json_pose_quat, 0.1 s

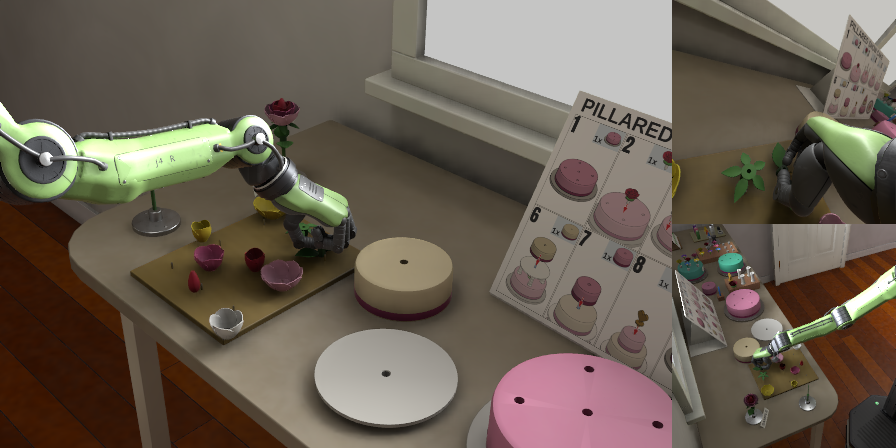R 569 -487 18, 8 5 -100, 54 -84 0, 1, tips 17 34 106, 18 57 108, 6 43 74, -10 40 66. Base. Camera -314 -1122 734, 70 48 -52, 57 -82 0
{"arm": {"position": [0.569, -0.487, 0.018], "rotation": [0.011, -0.959, -0.281, -0.043], "gripper": 0.001, "thumb": [0.017, 0.034, 0.106], "index": [0.018, 0.057, 0.108], "middle": [0.006, 0.043, 0.074], "ring": [-0.010, 0.040, 0.066]}, "base": [0.000, 0.000, 0.000]}

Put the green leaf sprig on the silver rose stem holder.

{"arm": {"position": [0.570, -0.486, 0.023], "rotation": [0.011, -0.959, -0.280, -0.043], "gripper": 0.000, "thumb": [0.018, 0.036, 0.105], "index": [0.019, 0.054, 0.107], "middle": [0.006, 0.043, 0.072], "ring": [-0.009, 0.040, 0.063]}}
